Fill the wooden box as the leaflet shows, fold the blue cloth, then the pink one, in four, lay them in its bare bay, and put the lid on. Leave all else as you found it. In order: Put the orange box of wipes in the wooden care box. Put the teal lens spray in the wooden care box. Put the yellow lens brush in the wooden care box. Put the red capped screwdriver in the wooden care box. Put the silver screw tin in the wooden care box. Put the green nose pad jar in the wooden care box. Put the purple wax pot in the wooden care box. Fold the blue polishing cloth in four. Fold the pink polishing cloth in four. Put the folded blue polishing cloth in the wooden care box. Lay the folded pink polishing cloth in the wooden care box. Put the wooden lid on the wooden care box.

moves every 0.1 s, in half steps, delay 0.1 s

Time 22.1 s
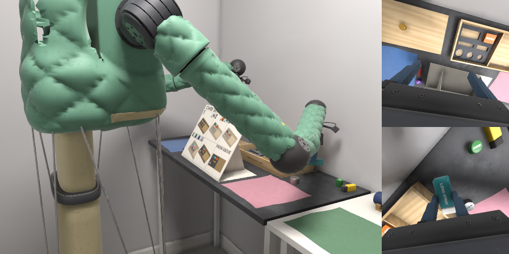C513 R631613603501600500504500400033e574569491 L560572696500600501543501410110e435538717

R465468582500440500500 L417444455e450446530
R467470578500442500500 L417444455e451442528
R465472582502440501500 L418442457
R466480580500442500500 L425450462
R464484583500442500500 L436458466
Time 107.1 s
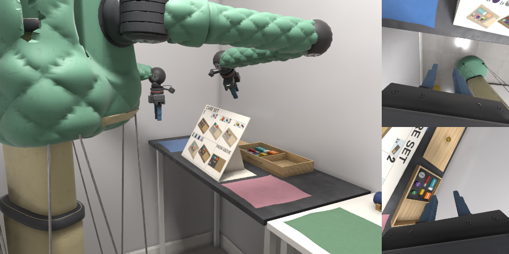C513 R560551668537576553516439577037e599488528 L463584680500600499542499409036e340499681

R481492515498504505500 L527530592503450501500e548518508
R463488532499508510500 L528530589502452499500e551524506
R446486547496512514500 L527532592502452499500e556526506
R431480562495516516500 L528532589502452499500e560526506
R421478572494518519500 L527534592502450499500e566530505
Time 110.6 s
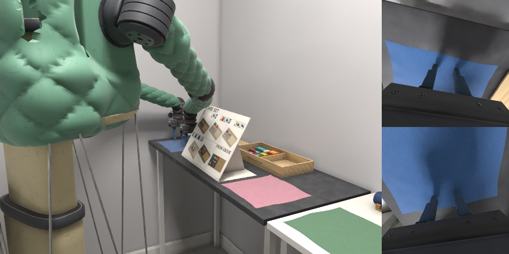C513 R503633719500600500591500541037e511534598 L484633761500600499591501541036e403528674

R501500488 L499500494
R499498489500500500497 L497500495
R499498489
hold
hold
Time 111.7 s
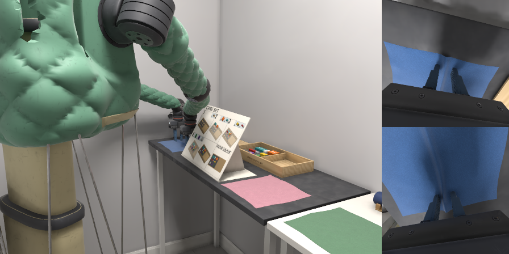C513 R503633719500600499591500541028e508534599 L484633761500600500591500541026e404528673

hold
hold
R499498489500500500490 L499500494501500502492
R499498489500500500490
hold
hold
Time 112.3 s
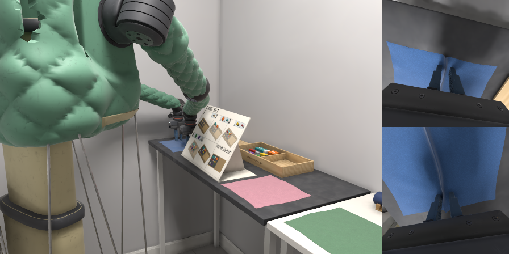C513 R503633719500600499591500541018e507534599 L484633761500600500591500541018e405528673

R498498488500502500492 L497500495500500500492
hold
R501498488
hold
R501498488500500500497 L496500493500500500497
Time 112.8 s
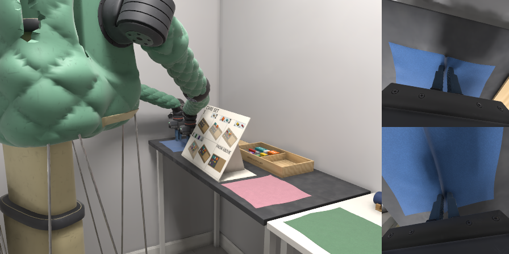C513 R503633719500600499591500540010e507534599 L484633761500600500591500541010e405528673

R501496488 L496498493
R500496487502500499503 L499498494500500500504
R501494488 L499496494
Le559502484
R499494489
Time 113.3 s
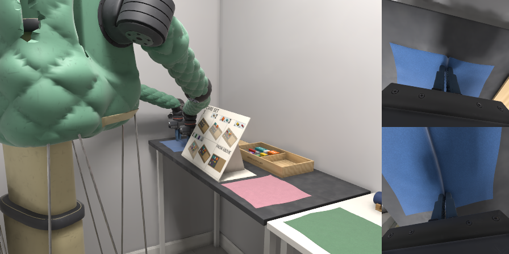C513 R503633719501600500591499541007e509534598 L484633761500600500591500541007e404527674

R499494489500500500497
R499494489
L499496494501500502495
L499494494
hold
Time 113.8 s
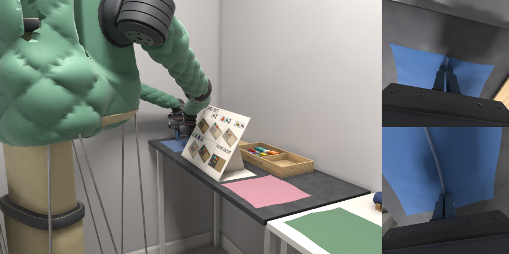C513 R503633719501600500591499541002e509534598 L484633761500600500591500541003e404526674

hold
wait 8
R499492489
hold
hold
hold
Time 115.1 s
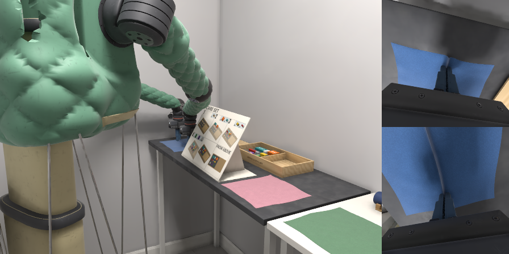C513 R503633719501600500591499541002e510534598 L484633761499600500591500541002e404526674

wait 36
R500490491 L499492494
R500488491 L500490496
R500484491 L500486496
R500482491 L500480496
R501476493 L497476495500500500500
R501472493501500502500e466480521 L497472495
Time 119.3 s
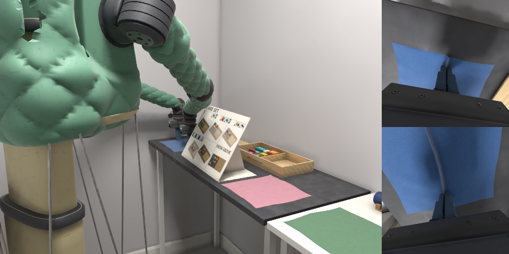C513 R503631719501600500591499540002e512534597 L484631761499600500591501541002e402525675

R501470493 L498472496
R502468495 L502470495
R501476493 L500476496
R499486494
hold
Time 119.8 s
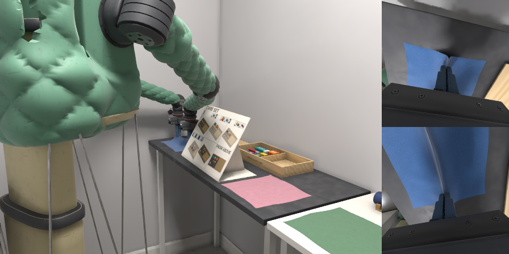C513 R503626719500600500591500540002e517531597 L484626761500600500591501541002e399523676

R499494494
hold
L500492496
hold
hold
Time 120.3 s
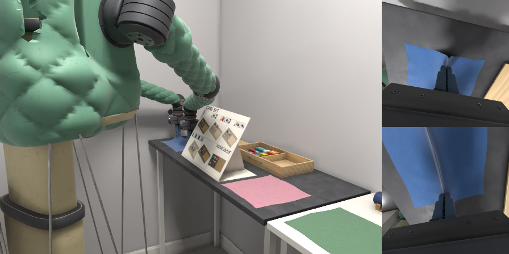C513 R503626719500600500591500540002e517531597 L484626761499600500591501541002e399523677

L499492498
L497492499
L498492496
hold
hold
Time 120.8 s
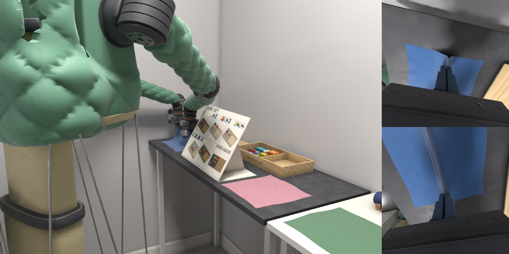C513 R503626719500600500591500540002e517531597 L484626761500600500591501541002e399523677

R504484495 L504484498
R508470498501500497500 L509470500502500499500
R517450502503500496500 L516448505503500496500
R523432506503500496500 L523432508503500496500
R529420507502500495500 L527422508502500495500
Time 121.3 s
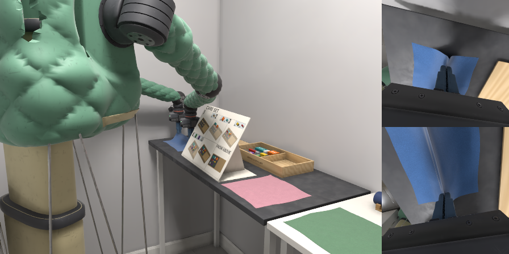C513 R505619720502600501591498540002e522527596 L486619762501600501591499541002e398519678

R527418508502500495500 L527418508503500494500
R527420508502500495500 L527420508e553472497
R526422506503500496500 L525422509503500496500
R517442502503500496500e480466522 L519438506503500494500
R506464499503500494500e473478521 L504464500503500494500
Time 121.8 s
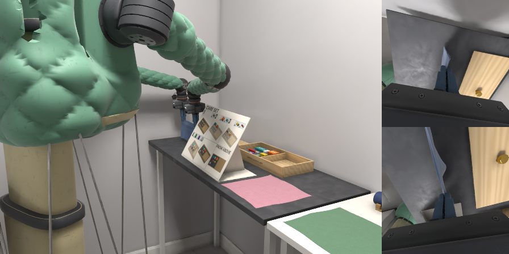C513 R512599723506600503591493540002e530518597 L493599765505600503591494541002e396510681

R487488493503500489500 L487490493506500490500
R471512484506500485500 L471512484508500485500
R456528478508500482500 L455528479507500480500
R452532474511500478500 L448532476508500477500
R452534474510500476500 L452534474510500476500
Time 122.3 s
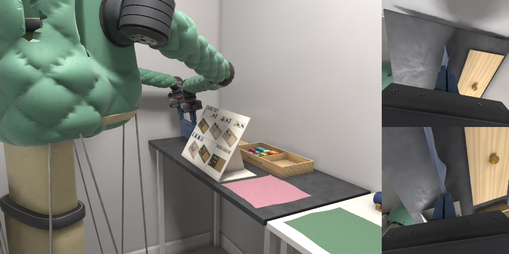C513 R506602721519598508589479540002e532520595 L487601763518598508590480540002e376513682

R456534474508500477500 L454536475511500478500
R458536477507500480500 L458538477509500479500
R462536480508500482500e451520515 L462538480509500479500e453534485
R464536479508500482500e451520515 L462538480510500481500
R464534479508500482500e449522514 L462536480510500481500
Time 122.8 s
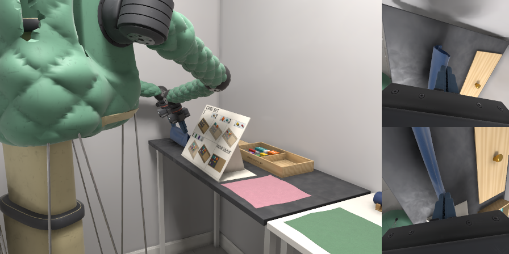C513 R494612715537591516584459537002e527523596 L476611758536592517584460537002e354520679

R462534480508500482500 L462534480507500480500
R464534479507500480500 L462534480507500480500
R461538478507500480500 L459536479509500479500
R462536480508500482500 L462534480510500481500
R464532481508500482500 L462534480508500482500
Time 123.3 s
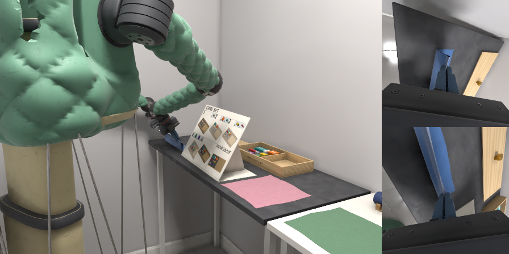C513 R484622711552582523575443534002e517529598 L465622753552582523575443534002e338526673

R466532480508500482500 L466532480508500482500
R473526483508500485500 L471524484508500485500
R480514488504500491500 L482514487506500490500
R493504492502500495500 L493502492
R500500496 L499498494
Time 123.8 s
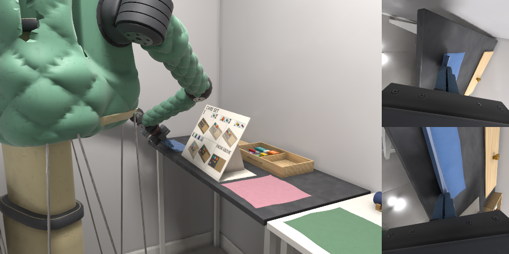C513 R477629708562573528567432530002e510533598 L458629750562574528567432530002e331531668

hold
hold
R500496496500500500514 L500494496500500500514
hold
hold
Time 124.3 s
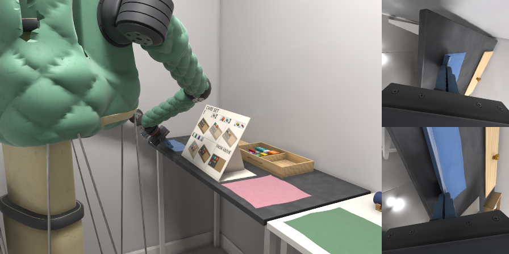C513 R477629708563573528566432530004e509534598 L458629750562574527567432530004e331531668

hold
hold
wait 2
R494488494e477498508 L495488491
R485478490 L487478489
R476460486 L477460487
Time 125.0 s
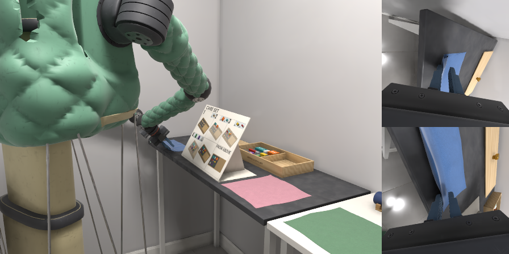C513 R476628707563573528566432530016e510532599 L457628749562574527567432530016e329529668

R473444483 L474446485e479478502
R473436480504500503500 L484444488502504504500e489476506
R477438474505498504500 L499454494505510509528
R470440457507496510500 L511464503510522519500
R456444440512494514500e543486491 L516476509516534530500
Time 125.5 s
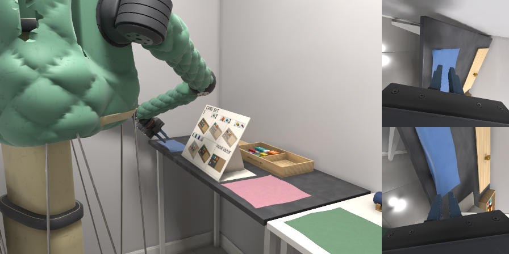C513 R469614702560574531568432529016e519526598 L453617748560576526572435524016e324522669

R448456428514494517500e543496483 L520480512519544535500
R439466421516492516500e535506481 L520482512518550538500
R434482415516492516500e527520479 L518480513516552539500
R436496419516492516500e518528479 L517482511514552538500
R442506427513492516500e513534477 L518482513511556537500
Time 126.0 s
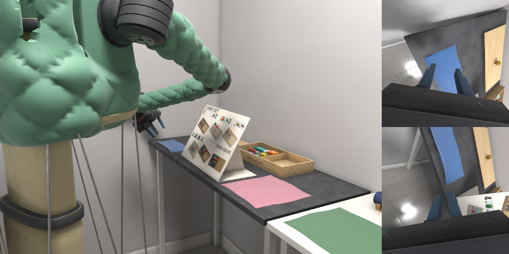C513 R454606683546577545576440525016e531527593 L458613752542589517590461480044e337517676

R451510438511494512500e504530482 L519480515508558536500
R467512456507496510500 L519480515505558534500
R480506472505498504500 L519480515504558532500
R492502486 L519482515501558531500
L518482513497558529500e610492513
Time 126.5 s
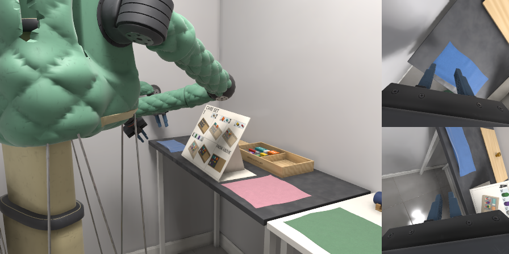C513 R444608671538576552579444524016e532532589 L463609757520598506574489433044e357513681

R500498496501500502500 L516480509495552525500
L514480509495546521500
R500496496 L509486504496532514500
L505490502498518508500
L500494500500508504500
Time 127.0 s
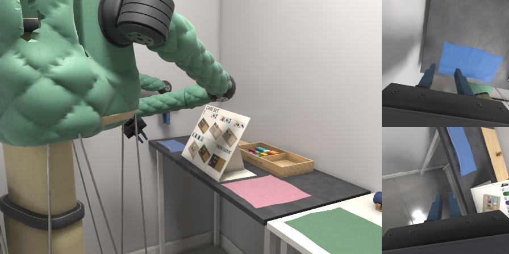C513 R444609671537576553580445524016e533532589 L467605760503600497543496410044e372510683

hold
hold
hold
hold
hold
L502498495
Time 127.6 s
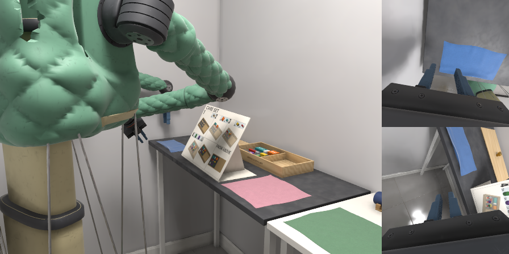C513 R444609671537576553580445524016e533532589 L467605760501600497541497409044e372510683

R501498497
hold
hold
hold
L498506496
L497522495
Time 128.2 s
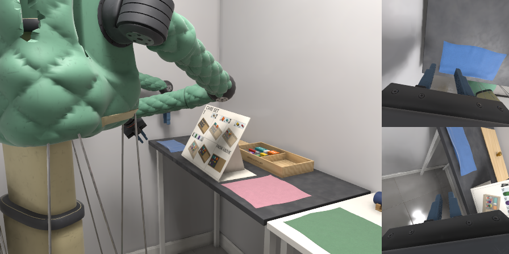C513 R444609671537576553580445524016e533532589 L467606760501600497541497409044e373510683

L494548494500498500500
L493566495
L492580493500496500500e557552483
L492582493e560552481
L493568492
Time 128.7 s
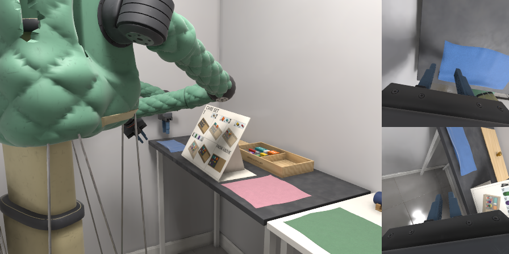C513 R444609671537576553580445524016e533532589 L465625759501600497543497410044e378519680

L499546494
L498528496
L500514496
L500504496
hold
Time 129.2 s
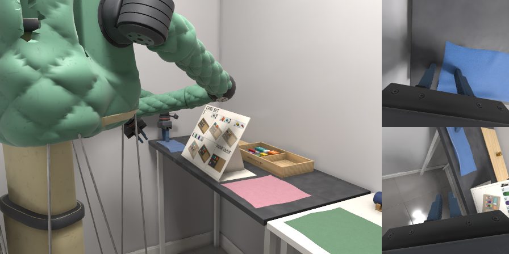C513 R444609671537576553580445524016e533532589 L464633759501600497543497410044e380524678

hold
hold
L500502496498498501492
L501502493
L503502489500500500484
L504502486
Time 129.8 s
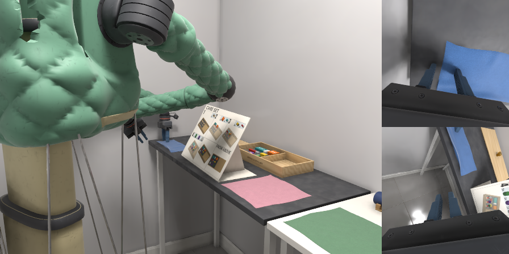C513 R444609671537576553580445524016e533532589 L465633759501600497544497410028e381524678

L504502486500500500490
L503502485500500500490
L504502486500500500493
L504502486
L504502486500500500497
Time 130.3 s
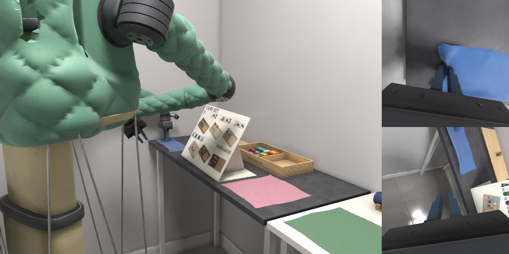C513 R444609671537576553580445524016e533532589 L466633756502600497544497410010e380524678

L503502485
L503500485
hold
L502498492
hold
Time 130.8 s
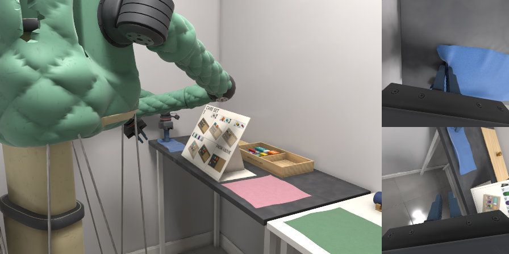C513 R444609671537576553580445524016e533532589 L467633755502600497544497410006e379524678

L502498495501500502497
L500498496
L500498496500500500500
hold
hold
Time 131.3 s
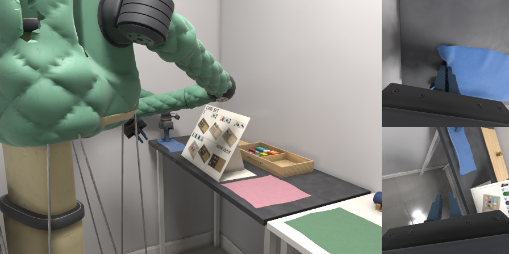C513 R444609671537576553580445524016e533532589 L467633755501600497544497410003e379524678

L500496496
L500494496500500500508
L501492493
L501488490
L503484489
L505480488
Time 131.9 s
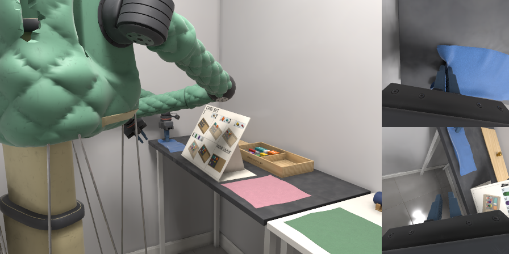C513 R444609671537576553580445524016e533532589 L467632754501600497544497410005e377523679

L506474485e523496501
L507472483
L508470482
L505480484
L502486492
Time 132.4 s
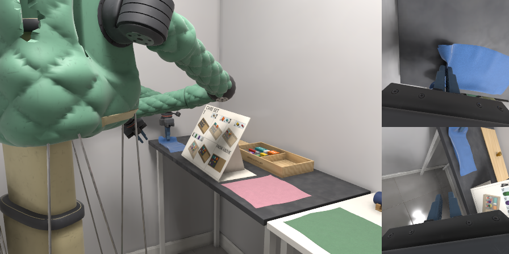C513 R444609671537576553580445524016e533532589 L469627750502600497544497410005e374520680

hold
hold
hold
L503490489501500502500
L507480480504500503500
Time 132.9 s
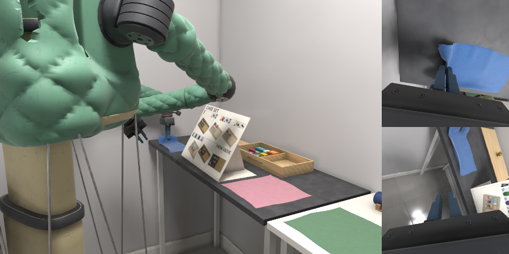C513 R444609671537576553580445524016e533532589 L469626749501600497544497410005e374519680

L514466467506500503500
L520456457509500504500
L524454448509500504500
L525456445510500506500e512484505
L528460442510500506500e516484505
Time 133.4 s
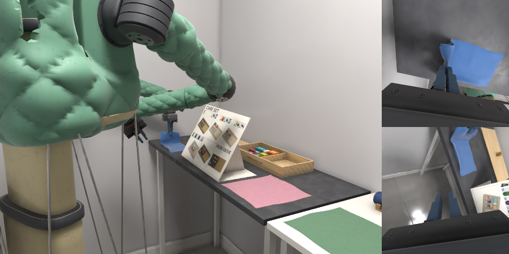C513 R444609671537576553580445524016e533532589 L474616738497600505544506410005e370513682

L529470441510500506500e522492502
L530486438512500505500e528500501
L530502438513500507500
L529516436513500507500
L525526441513500507500
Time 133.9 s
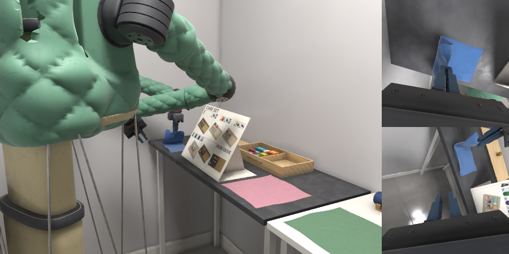C513 R444609671537576553580445524016e533532589 L482614723492598516543518412005e373511683

L523534446513500507500
L522538456513500507500
L513544470513500507500
L507548480513500507500e548530488
L503538489512500505500
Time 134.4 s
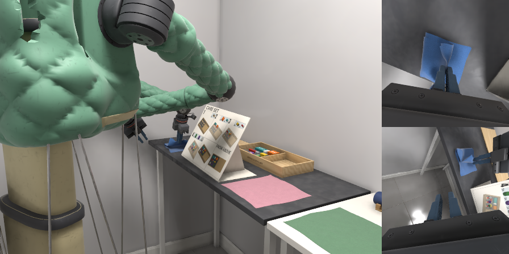C513 R444609671537576553580445524016e533532589 L486626714486595527542531414005e381517681

L502524492508502502500
L498510496
hold
hold
hold
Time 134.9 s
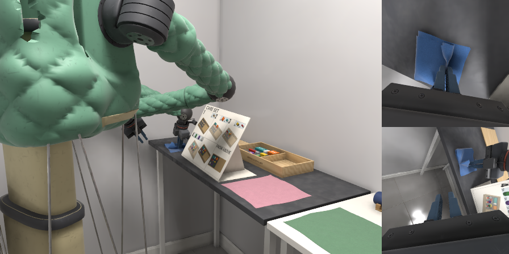C513 R444609671537576553580445524016e532532589 L487630713485594531541534415005e383519680

L501496497501498502512
hold
L501496497500500500500
hold
hold
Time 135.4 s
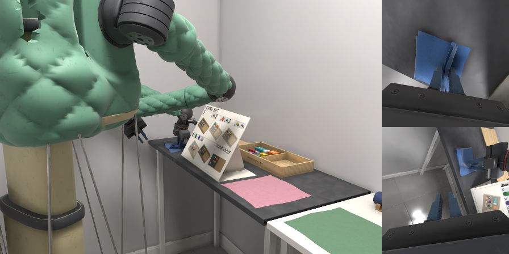C513 R444609671537576553580445524016e533532589 L487630713485594530541534415017e383519680

hold
hold
R508494489497496499500 L502486492
R513492477494492497500 L505472488
R526488459486486496500e534478491 L506452485
R535486442481480494500e550466487 L507440483
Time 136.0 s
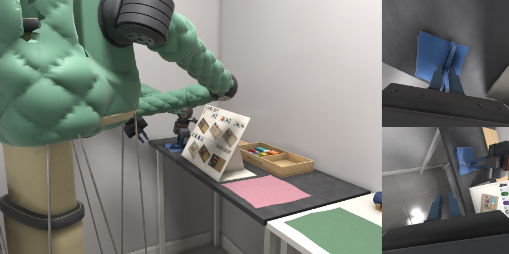C513 R447608667536578551577445531016e537530588 L487625712485594530541534415017e382517681

R549480430477474494500e564458479 L502440478498504501500
R551480422474472494500e572456473 L494448472496510502500
R554480419472470495500e571452468 L481450456493518504500
R553482417472468495500e570452465 L470448437489526506500
R551484418473466496500e568454461 L466446425488532507500
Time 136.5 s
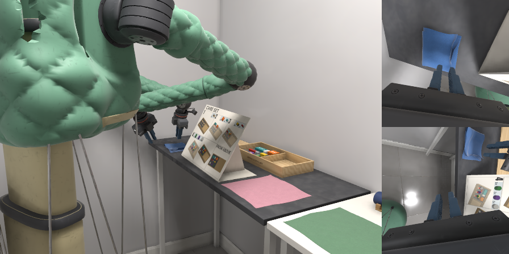C513 R460603647528587540562452562016e555517580 L484611702487595528529531409017e375509683

R553488417473466496500e568452458 L462446421488534507500
R555492416474466498500e565452456 L462448416487536505500
R555494416475464500500e561452453 L462446418487536505500
R555500416477464499500 L462448418487536505500
R555502416478464501500 L464448417487536505500e470472503
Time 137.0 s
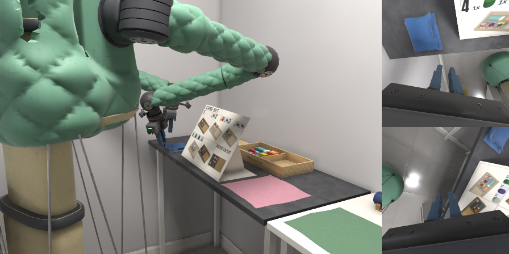C513 R474602625519594527536468587016e573504568 L474597681490597521497521402017e361501685

R553506417478464501500 L464448417487536505500e471472502
R553508417477464503500 L462448418488536504500e470476500
R553512417478464505500 L462452416488536502500e470482498
R553516417481464506500 L462460416488536502500e472482499
R555518416481462506500 L461464414488538502500
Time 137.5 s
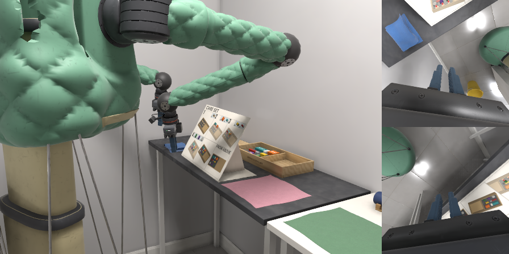C513 R488605604509599513505486599016e586495552 L464585660494599513464510407017e351493684

R554518419481462506500 L462472416489538501500
R547516427485466506500e536482440 L463482415489536501500
R541514437488472507500e535510426 L462490414488536499500
R529510453489480506500e527516440 L462498414490538499500
R518506470493488504500e514506467 L461506416490536499500
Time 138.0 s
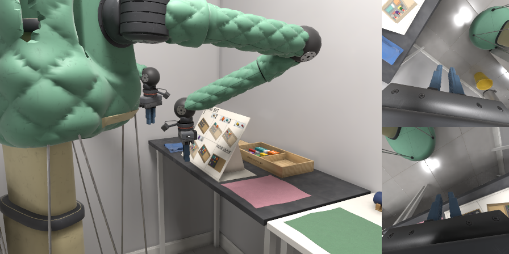C513 R500610587501600501478499597016e596493535 L454581638498600506434503425017e344492683

R508502485e504498491 L464514424490532499500
R502500495500498500500e502496499 L469516435492528498500
L478514455495520498500
L487510471497512499500
L494504485
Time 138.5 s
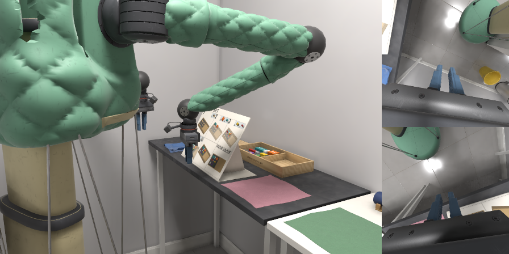C513 R501610585500600500475500597016e596493533 L447585624500600500420500441017e341496682

L500500491500502500500
hold
hold
hold
B503500494
